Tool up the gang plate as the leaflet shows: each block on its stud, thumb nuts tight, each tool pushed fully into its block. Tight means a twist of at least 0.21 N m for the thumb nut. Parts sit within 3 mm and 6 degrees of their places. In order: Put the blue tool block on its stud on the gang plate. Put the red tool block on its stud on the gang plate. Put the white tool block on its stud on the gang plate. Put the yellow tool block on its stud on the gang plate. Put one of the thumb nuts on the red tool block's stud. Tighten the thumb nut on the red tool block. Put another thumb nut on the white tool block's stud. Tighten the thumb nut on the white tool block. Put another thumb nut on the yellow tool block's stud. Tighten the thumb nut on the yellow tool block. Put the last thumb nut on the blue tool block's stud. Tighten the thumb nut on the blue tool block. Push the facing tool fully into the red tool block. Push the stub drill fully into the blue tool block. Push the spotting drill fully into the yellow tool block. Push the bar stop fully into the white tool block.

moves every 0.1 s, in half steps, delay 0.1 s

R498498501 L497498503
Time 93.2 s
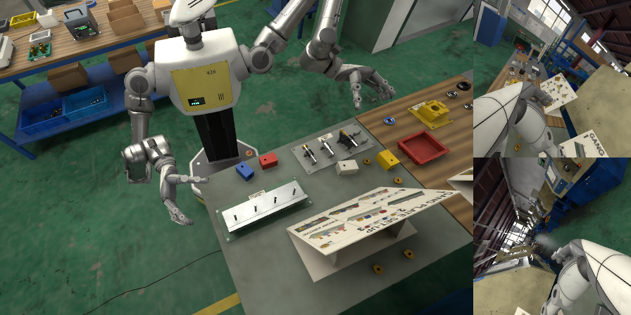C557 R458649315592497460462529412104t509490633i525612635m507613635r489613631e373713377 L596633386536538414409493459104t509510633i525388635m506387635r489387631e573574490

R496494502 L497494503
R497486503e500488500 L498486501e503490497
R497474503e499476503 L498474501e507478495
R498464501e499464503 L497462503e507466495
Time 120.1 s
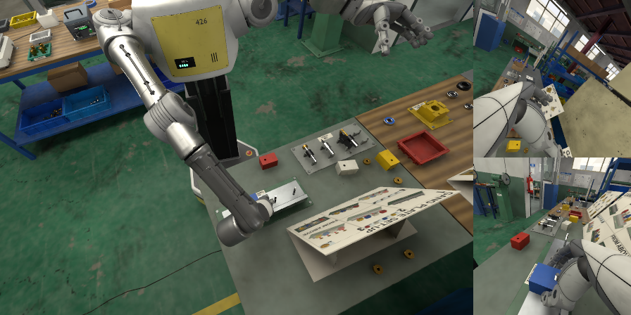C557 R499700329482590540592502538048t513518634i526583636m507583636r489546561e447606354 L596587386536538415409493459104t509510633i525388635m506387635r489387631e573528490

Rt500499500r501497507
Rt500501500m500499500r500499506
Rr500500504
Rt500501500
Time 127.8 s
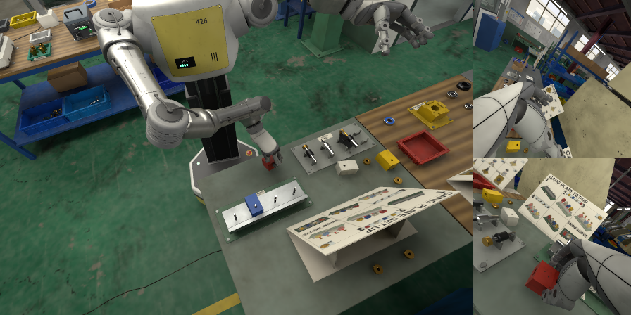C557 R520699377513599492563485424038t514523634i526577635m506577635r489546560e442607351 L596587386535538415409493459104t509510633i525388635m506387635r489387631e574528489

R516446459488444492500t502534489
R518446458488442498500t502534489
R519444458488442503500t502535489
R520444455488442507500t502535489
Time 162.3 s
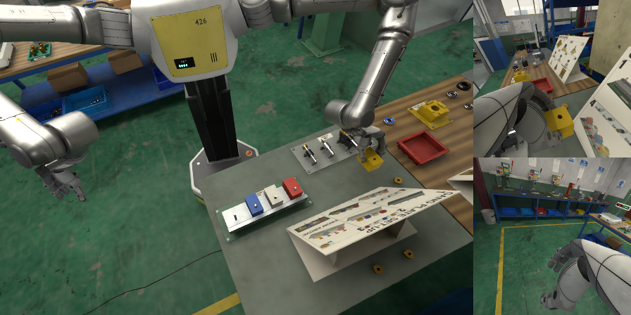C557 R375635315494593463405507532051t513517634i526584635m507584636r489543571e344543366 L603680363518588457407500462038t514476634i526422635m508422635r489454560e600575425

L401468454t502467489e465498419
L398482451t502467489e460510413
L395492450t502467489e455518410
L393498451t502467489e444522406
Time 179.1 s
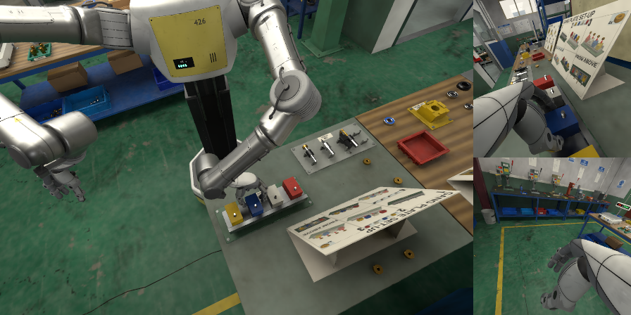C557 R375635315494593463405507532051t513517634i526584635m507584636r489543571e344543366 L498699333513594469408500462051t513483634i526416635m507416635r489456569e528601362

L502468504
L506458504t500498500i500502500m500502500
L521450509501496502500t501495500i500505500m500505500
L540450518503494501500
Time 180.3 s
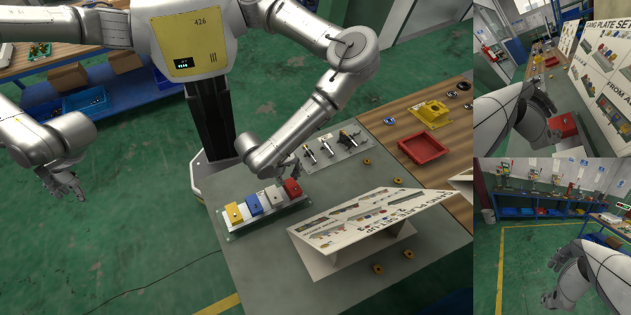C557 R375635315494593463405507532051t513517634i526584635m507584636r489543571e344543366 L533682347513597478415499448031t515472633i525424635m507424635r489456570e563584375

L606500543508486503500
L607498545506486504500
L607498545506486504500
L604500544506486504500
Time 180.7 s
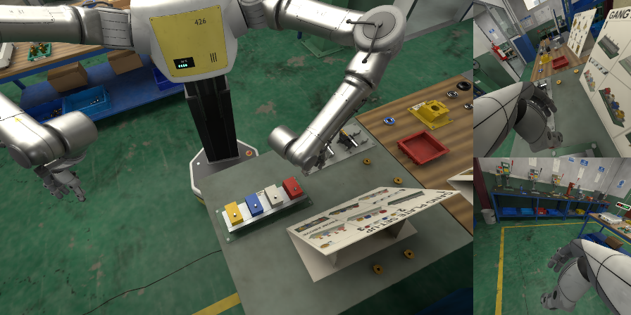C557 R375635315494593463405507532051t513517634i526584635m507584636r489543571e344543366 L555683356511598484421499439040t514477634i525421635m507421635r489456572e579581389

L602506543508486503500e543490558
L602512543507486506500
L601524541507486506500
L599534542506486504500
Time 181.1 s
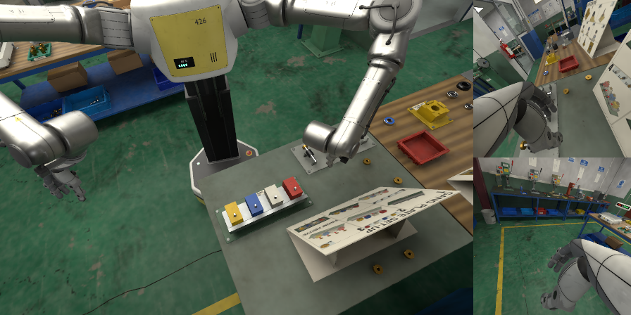C557 R375635315494593463405507532051t513517634i526584635m507584636r489543571e344543366 L580685366508599491428499430040t514477634i525421635m507421635r489456572e592580407

L596540539504486505500
L594544539504486505500
L594546539504486505500
L594544539504488505500
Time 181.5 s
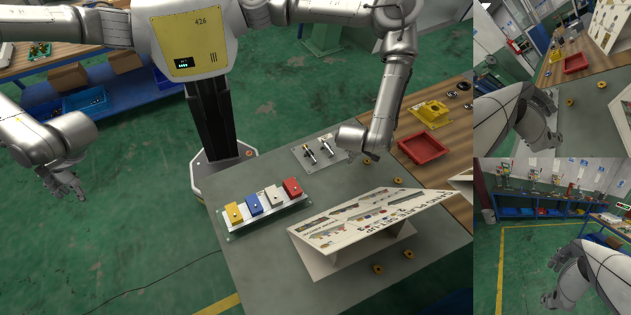C557 R375635315494593463405507532051t513517634i526584635m507584636r489543571e344543366 L598693373504600495435499424040t514477634i525421635m507421635r489456572e596583414

L583538535504488505500
L570532530502490504500
L548524523501494502500
L528514517501496502500
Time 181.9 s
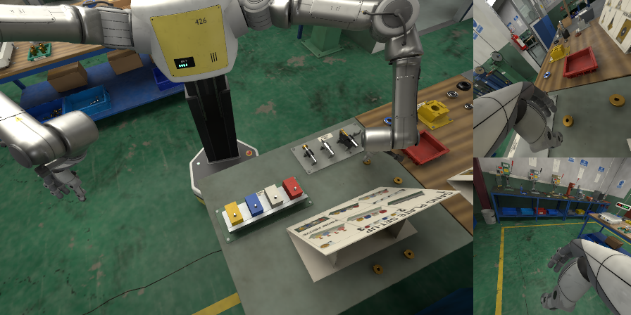C557 R375635316494593463405507532051t513517634i526584635m507584636r489543571e344543366 L618703381500600499443499418040t514477634i525421635m507421635r489456572e599591419

L512504508
hold
hold
hold
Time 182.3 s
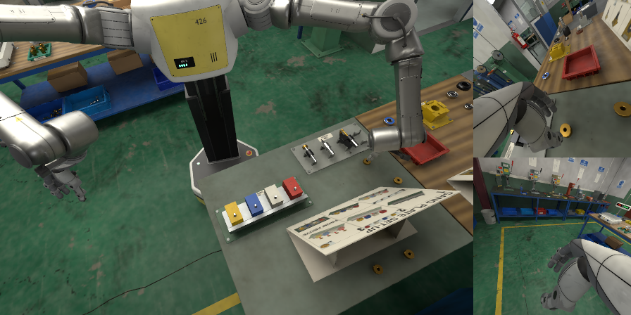C557 R375635316494593463405507532051t513517634i526584635m507584636r489543571e344543366 L621704382499600500444499417040t514477634i525421635m507421635r489456572e599592420

hold
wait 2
L496496500
L494496500
hold
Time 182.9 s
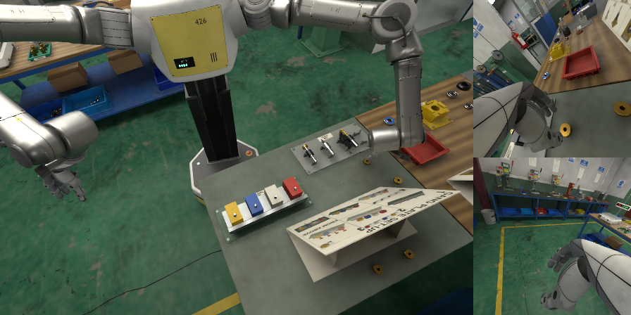C557 R375635316494593463405507532051t513517634i526584635m507584636r489543571e344543366 L620704382500600499444499417040t514477634i525421635m507421635r489456572e599592420

hold
L498508501e494506485
L497520499
L496534495
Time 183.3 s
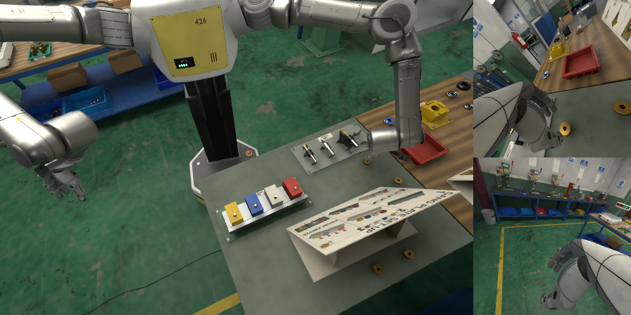C557 R375635316494593463405507532051t513517634i526584635m507584636r489543571e344543366 L620706382500600499444499417040t514477634i525421635m507421635r489456572e599592419

L497544497502500499500t500499500i500501500m500502500
L497542499t500498500i501500500m500501500
L497532499t500493499i500503500m500504499r500500498
L496520502t500499500i500502500m500501500r500501500
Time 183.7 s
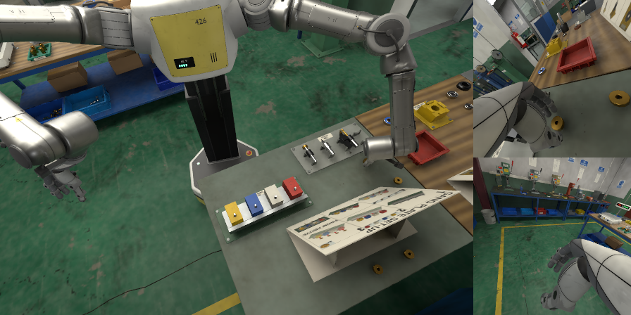C557 R375635315494593463405507532051t513517634i526584635m507584636r489543571e344543366 L620714381500600501444500417038t514476634i526422635m507422635r489456572e597598415

L496510502t500496499i499502500m500503499r500500499
Lt500502500i500500501m500499500r500500501
Lt500502500
L499498503t500502501i500501500m500501501
Lt500498501i500505500m500504501
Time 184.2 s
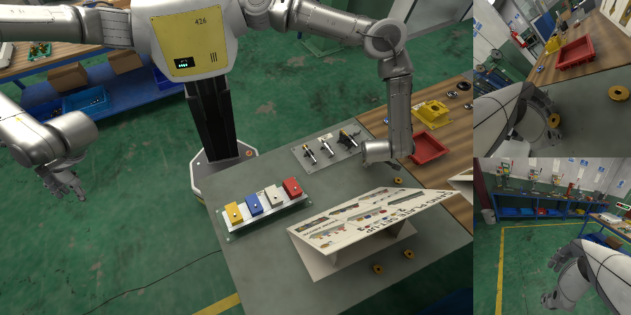C557 R375635316494593463405507532051t513517634i526584635m507584636r489543571e344543366 L619717381500600500444500417035t515474633i525423636m507424635r489456571e596601414

Li500507499m500505500
Lt501496501i500506500m500506500
Lt501495500i500501500m500506500
Lt501495500m500505500
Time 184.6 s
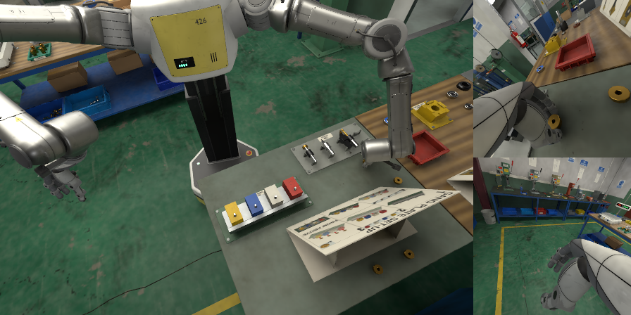C557 R375635316494593463405507532051t513517634i526584635m507584636r489543571e344543366 L620717381500600500444500417026t515471635i525430636m507430636r489456572e596601414

Lt500498499i500502499m500501499
Lt501492498i500506499m500504498r500500499
Lt501486496i499508498m500507497r500500497
Lt502482495i499509498m499509497
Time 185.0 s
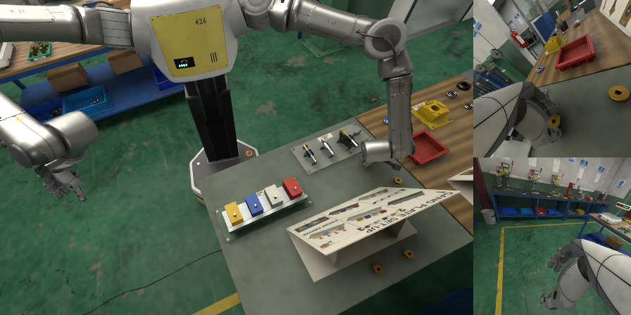C557 R375635315494593463405507532051t513517634i526584635m507584636r489543571e344543366 L620717381500600500444500417023t515470634i526431635m507431635r489456571e596601414

Lt501488497i499506499m499505498r500500497
L498496501499500498500t501489497i499506498r500500497
L494490500497498499500t501489497m500505498r500500497
L488482496495492498500t501489497r500500497
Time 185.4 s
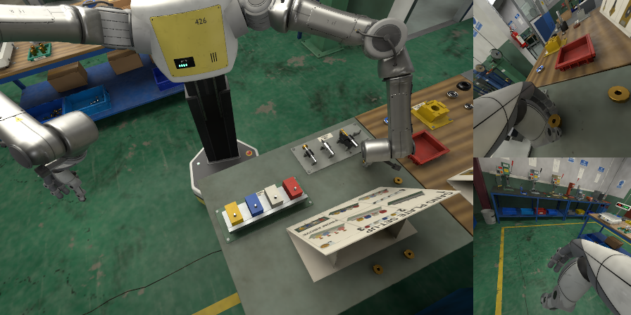C557 R375635315494593463405507532051t513517634i526584635m507584636r489543571e344543366 L619717381500600500444500417021t515469634i526431636m506432635r489456567e596601414

L470472491487480495500t500489497r500499497
L452464483478466489500t500488497r500499497
L435460479472456485500t501487496i499507498r500499497
L425462475470450484500t501485496m500506497r500499497
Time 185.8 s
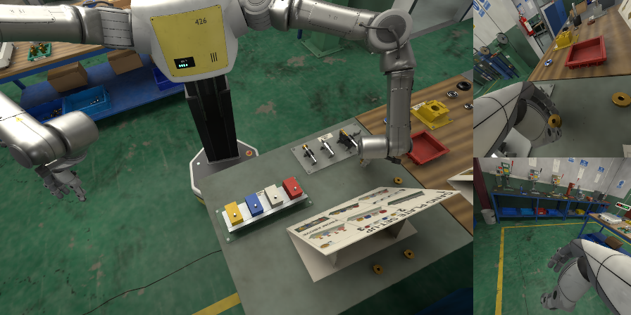C557 R375635316494593463405507532051t513517634i526584635m507584636r489543571e344543366 L612711377507599489459492409021t515469634i526431635m506432635r489455563e597596415

L421464472466446486500t501483496i499508498m500507497
L421466470468444489500t501484496r500499499
Re503502497 L420464468471444497500t501484495r500499499e496482491
L419462466473444507500t500484495i498509497
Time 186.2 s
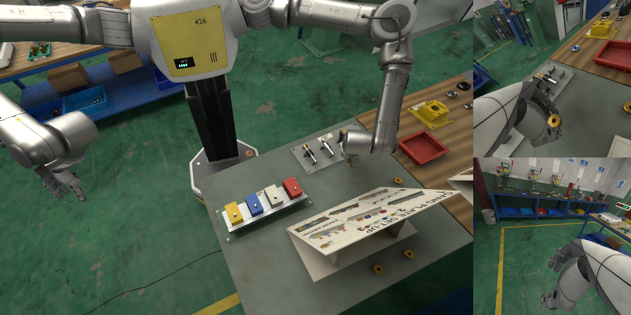C557 R375635315494593463405507532051t513517634i526584635m507584636r489543571e344543366 L597704370525593472495472404021t515468634i526431635m507432635r489454560e598591416

L418458464474444517500t500484495
L418458464478444526500t500484495
L418458464478446531500t500484495
L418458464479446532500t500484495
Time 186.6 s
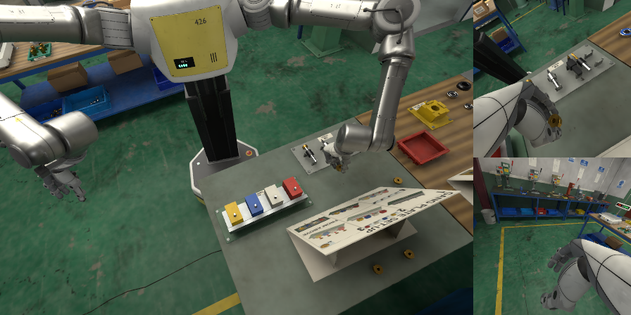C557 R375635315494593463405507532051t513517634i526584635m507584636r489543571e344543366 L580695362526591466538458417021t515468634i525431635m507432635r489454560e598588417

L418458464482444531500t500484495
L420458462487446531500t500484495
L422460463497446534500t500484495
L427462463505446535500t500484495
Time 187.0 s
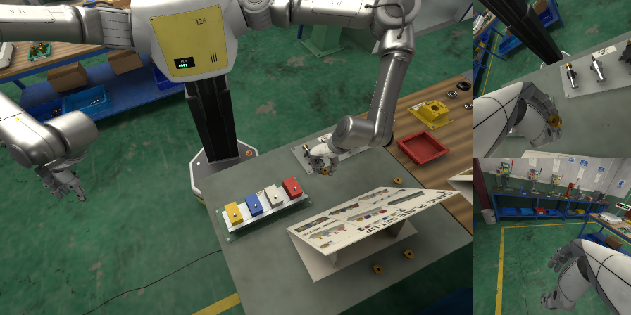C557 R375635316494593463405507532051t513517634i526584635m507584636r489543571e344543366 L562687354520592466575463445021t515468634i525431635m507432635r489454560e600588420

L430466461515448533500t500484495e491514471
L430474460522448532500t500484495
L432492461525448529500t500484495
L436512466524450522500t500484496
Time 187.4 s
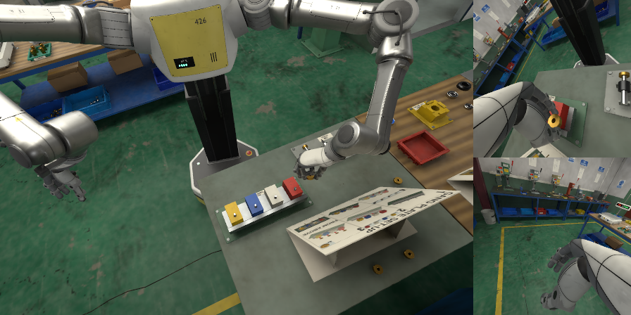C557 R375635315494593463405507532051t513517634i526584635m507584636r489543571e344543366 L547681347508598485596488476021t515468634i525431635m507432635r489454560e598590416

L447522472519460516500t499484496
L462528481515472509500t499484496
L482524492507486506500t499484495
L493516499t499484495
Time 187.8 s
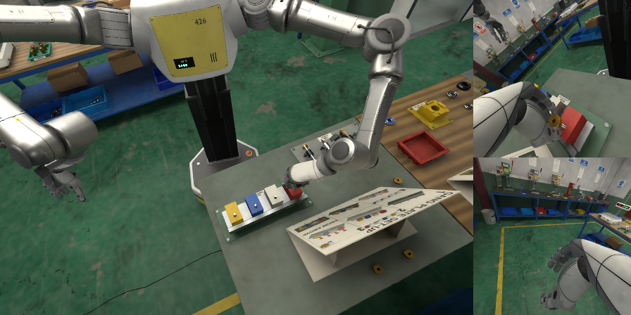C557 R375635315494593463405507532051t513517634i526584635m507584636r489543571e344543366 L537686342501600500600499501021t515469634i525431635m507432635r489454560e594597409

Lt499484495
Lt499484495
Lt499484495
Lt499484495
Lt499484495
Lt499484495
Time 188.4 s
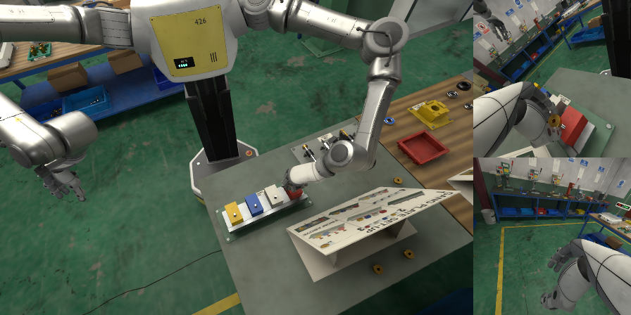C557 R375635315494593463405507532051t513517634i526584635m507584636r489543571e344543366 L536688342500600500600500502021t515469634i525431635m507432635r489454560e593599408

Lt499484496
Lt499484496
Lt499484496
Lt499484495
L502500504t498484495
L502502504t498484495
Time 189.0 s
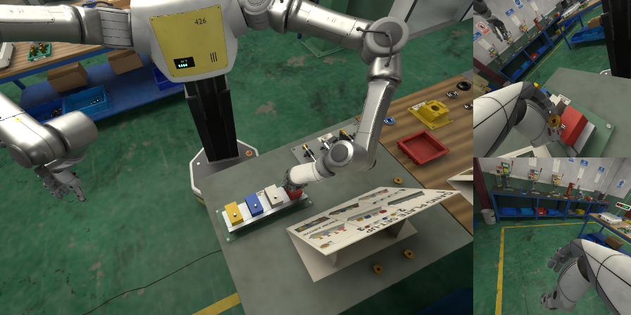C557 R375635315494593463405507532051t513517634i526584635m507584636r489543571e344543366 L537688342500600500600500502021t515469634i525431635m507432635r489454560e593599408

L502504504t498484495
L502506504501500497500t498484495
L502506504t498484495
L499504503t498484495
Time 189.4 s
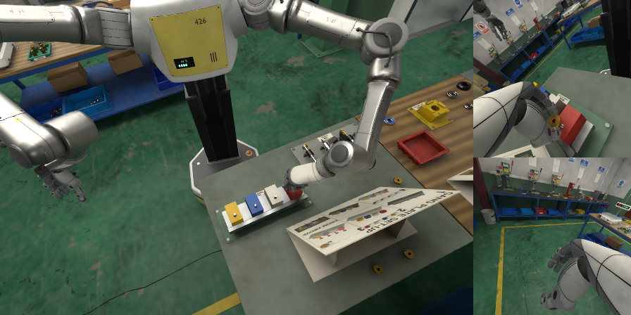C557 R375635315494593463405507532051t513517634i526584635m507584636r489543571e344543366 L537689342500600500600500502021t515469634i525431635m507432635r489454560e593600408

L499504503t498484495
L499504503t498484495
L501506502t498485496
L501508502t498485496
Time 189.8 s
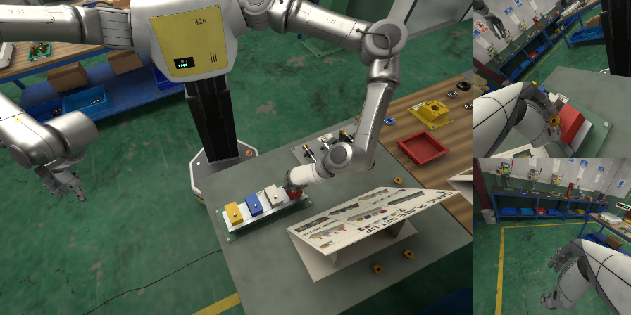C557 R375635315494593463405507532051t513517634i526584635m507584636r489543571e344543366 L537690342501600500600499502021t515468634i525431635m507432635r489454560e593600408

L501508502t498485496
L499508503t498485495
Lt497485495
L501500502t497485495
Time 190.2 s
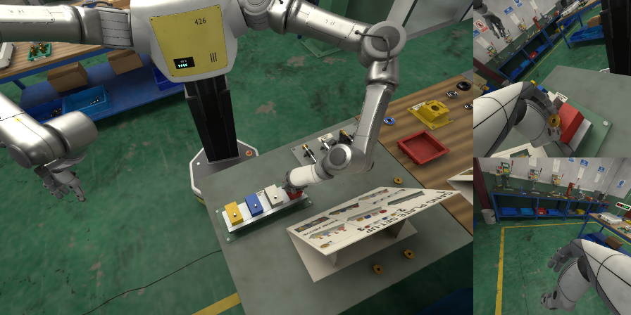C557 R375635315494593463405507532051t513517634i526584635m507584636r489543571e344543366 L537692342501600501600499502021t515468634i525431635m507432635r489454560e593602408

Lt497485496i499509498
Lt497485496
Lt497485496
L502500504500514500500t497485495
L500500504500540500500t497485495
L500500504500568500500t497485495
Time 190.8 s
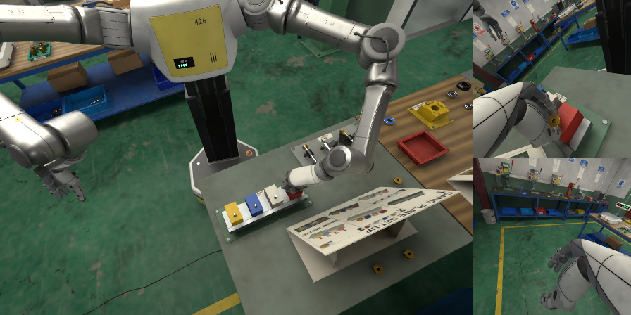C557 R375635316494593463405507532051t513517634i526584635m507584636r489543571e344543366 L537692342500600500600500494021t516468634i526431635m507432635r489454560e592602407

L500500504500592500500t497485495
L500500504502606499500t497485495
L500500504501610497500t497485496e425496412
L500500504501610497500t497484496
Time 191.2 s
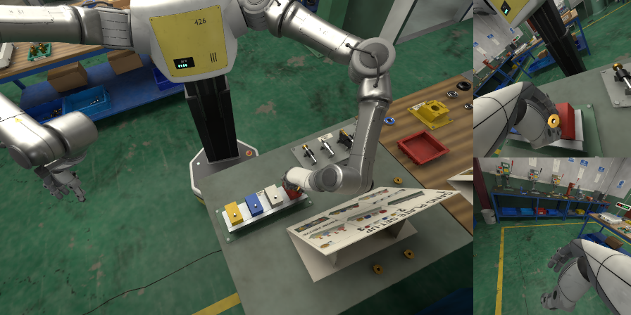C557 R375635315494593463405507532051t513517634i526584635m507584636r489543571e344543366 L537693342499600500573501432021t515469634i525431635m506433635r489454560e583605394

L502498504501610497500t497484496m500506498
L502498504501610497500t497483495
L502500504501610497500t497483495
L501500502501610497500t497483495
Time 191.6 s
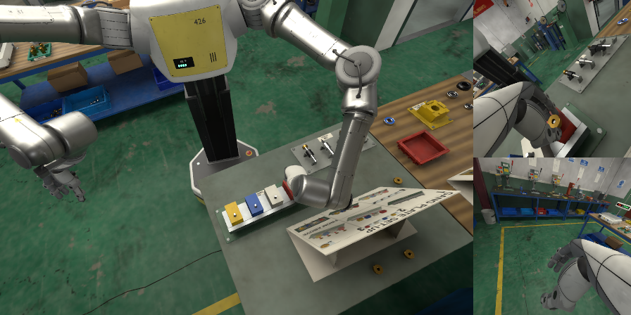C557 R375635315494593463405507532051t513517634i526584635m507584636r489543571e344543366 L537693343500600500500500400021t515469634i525432635m506433635r489454560e570601381

L501498502501610497500t497483495
L501500502501610497500t496483495
L503500501502610499500t496483495
Re505504496 L503498501502608499500t496484495e487454490
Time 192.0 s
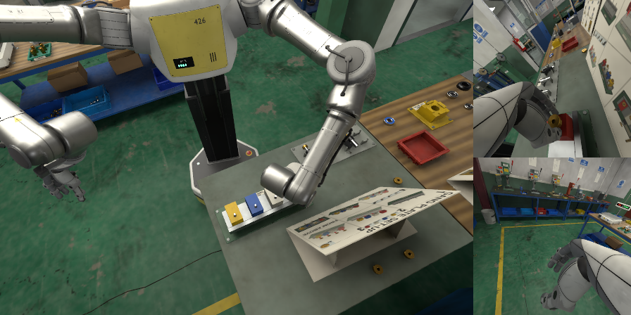C557 R375635315494593463405507532051t513517634i526584635m507584636r489543571e344543366 L537693343501600500427501432021t515469634i525432635m507433635r489454560e563594375

L503500501500608500500t496484495
L501500502500608500500t496484495
L501498502500610500500t496483495
L501500502500608500500t496484495
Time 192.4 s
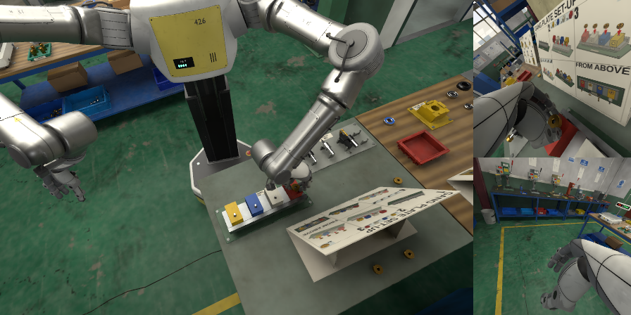C557 R375635316494593463405507532051t513517634i526584635m507584636r489543571e344543366 L537693343501600500400501506021t515469634i525432635m507433635r489454560e562584375

L501500502500608500500t496484495e524456522
L501498502502608499500t496484495
L501500502503610501500t496484495m500505498
L499500503501600502500t496484496e561482555
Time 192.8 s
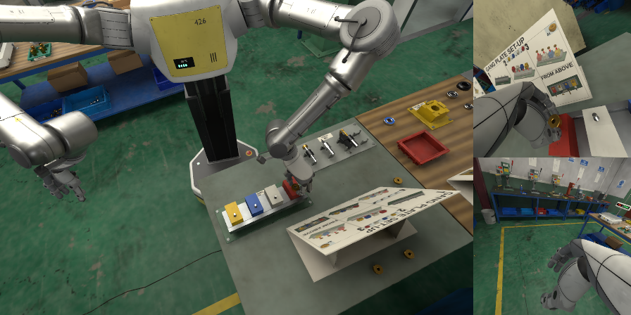C557 R375635315494593463405507532051t513517634i526584635m507584636r489543571e344543366 L537693342502600501436500577021t515469634i525432635m507433635r489454560e567574380

L499498503499582503500t496484496e572508566
L502500504499554503500t498492498i500504499m500503499e556516553
L501500502499526503500t500501500i500501500m500501500
Li499500500m500500499
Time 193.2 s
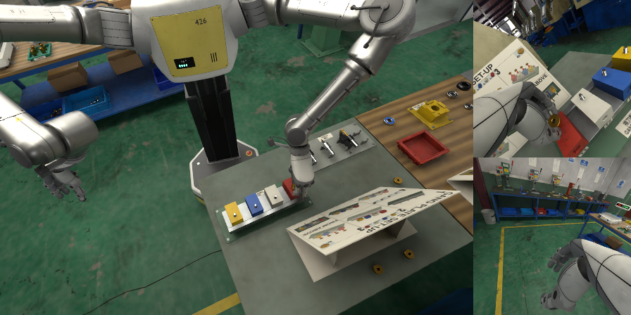C557 R375635316494593463405507532051t513517634i526584635m507584636r489543571e344543366 L537693343501600500484500599021t515469634i526431636m507432635r489454560e579573391

Lt500501500i499500500m500499500
L499498503t500501500i500499500
L499492503m500499500
L499492503500484500500t499504500i500496500m500496500
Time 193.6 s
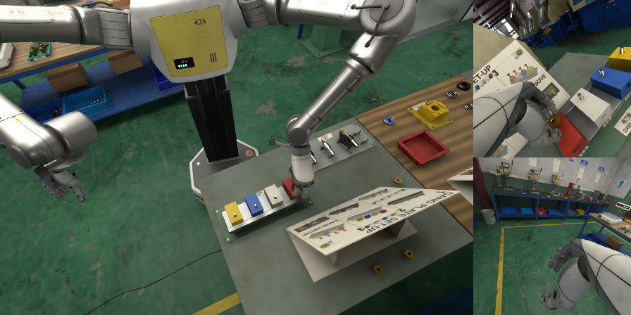C557 R375635315494593463405507532051t513517634i526584635m507584636r489543571e344543366 L537693343501600500485500599025t515471634i525429636m507431635r489454560e580573392

L501494502500458500500
L501498502500430500500t500502500m500497500r500501501
L498498501500406500500i500498500m500497500r500502505
L498500501499394498500r500501507e455544449
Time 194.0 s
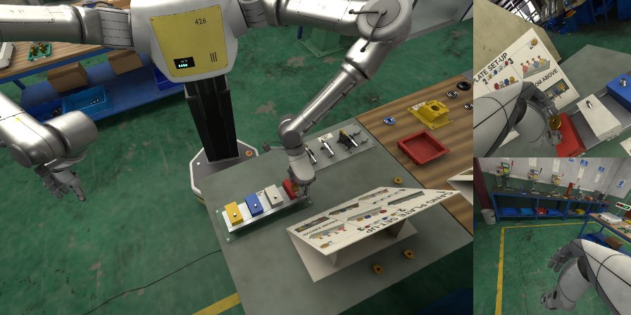C557 R375635316494593463405507532051t513517634i526584635m507584636r489543571e344543366 L537692343500600501450499587032t515474634i525426636m507427635r489454560e579576390

L498500501499390498500r500500507
L499498503499388498500r500501506
L500498504501388497500
L501498502502388499500r500501503e467546472
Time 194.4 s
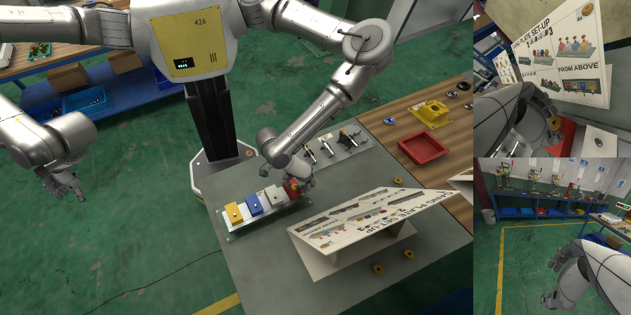C557 R375635315494593463405507532051t513517634i526584635m507584636r489543571e344543366 L537691342500600499403500523033t515474634i525425636m507425635r489456569e571585381

L501500502500388500500
L501500502500388500500
L501498502502390499500
L501500502500390500500
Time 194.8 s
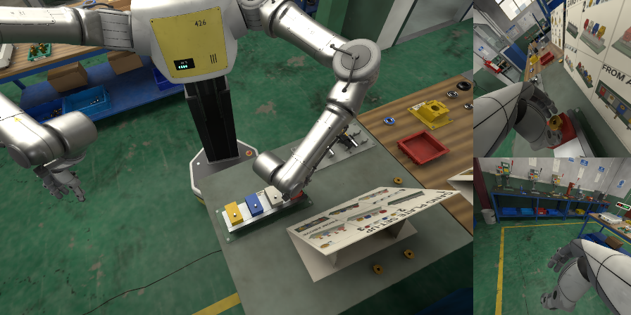C557 R375635315494593463405507532051t513517634i526584635m507584636r489543571e344543367 L537691342501600500422501437033t515474634i525425636m507425635r489456571e566597377

L502500504500388500500
L503500503500388500500
L503498503498388501500
L503498503498390501500
